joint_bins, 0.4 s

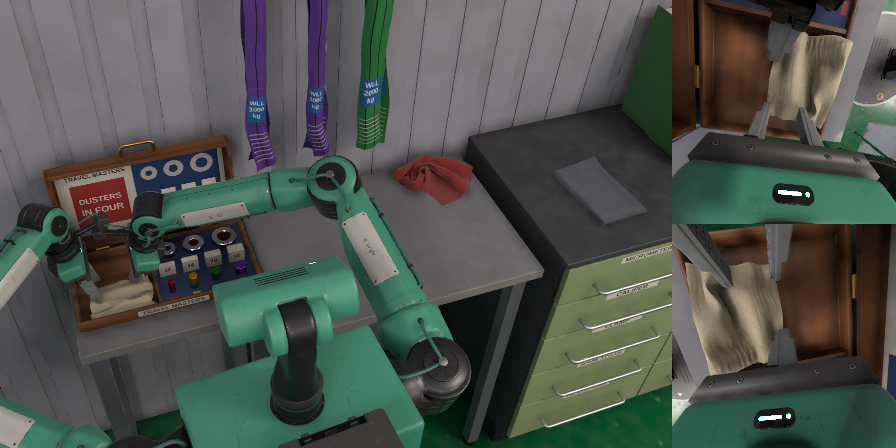R joints 106 1 -110 76 -74 58 -17, 641 152 28, 18 26 -95, 98 -5 17, 0. L joints 90 49 -83 94 103 -87 -48, 622 236 52, -2 -27 -96, -100 6 1, 40. Torso joints 462. Base. Camera -528 221 1282, 65 -30 -70, -40 -92 3

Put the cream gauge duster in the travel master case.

128 128 128 128 128 128 128 5 126 128 128 127 128 128 127 92 128 128 128 128
